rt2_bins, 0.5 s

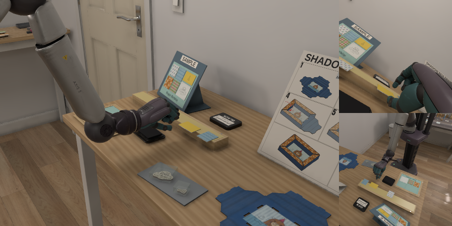R 660 214 63, 68 26 -69, 65 23 73, 10, tips 15 29 125, 15 64 125, 7 44 74, -10 40 66, -21 39 59. Base. Camera 421 -691 533, 22 88 -43, 97 -26 -2

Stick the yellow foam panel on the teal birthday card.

0 163 128 109 128 123 127 226 128 128 128 128 128 128 128 128 128 128 128 128 128 128 128 128 128 128
